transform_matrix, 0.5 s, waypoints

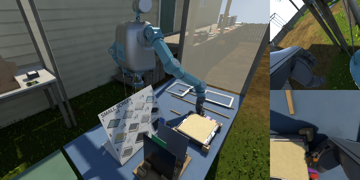R 138 -725 891, -47 -85 -24, 12 21 -97, 11, tips 15 34 125, 21 62 126, 4 58 125. L 90 255 732, 0 0 -100, -98 21 0, 40, tips 15 -19 125, 21 -75 125, 4 -75 126. Base. Camera -617 -1180 1552, 38 78 -50, 89 -46 -4
right matrix: -0.874 0.117 -0.472 0.138 0.486 0.213 -0.848 -0.725 0.001 -0.970 -0.243 0.891; gripper: 0.011; thumb: 0.015 0.034 0.125; index: 0.021 0.062 0.126; middle: 0.004 0.058 0.125
left matrix: -0.214 -0.977 0.000 0.090 -0.977 0.214 0.001 0.255 -0.001 0.000 -1.000 0.732; gripper: 0.040; thumb: 0.015 -0.019 0.125; index: 0.021 -0.075 0.125; middle: 0.004 -0.075 0.126
base: 0.000 0.000 0.000

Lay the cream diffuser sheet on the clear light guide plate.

right matrix: -0.874 0.117 -0.472 0.166 0.486 0.212 -0.848 -0.716 0.001 -0.970 -0.242 0.907; gripper: 0.010; index: 0.021 0.059 0.126
left gripper: 0.041; thumb: 0.015 -0.019 0.124; index: 0.021 -0.074 0.125; middle: 0.004 -0.075 0.125
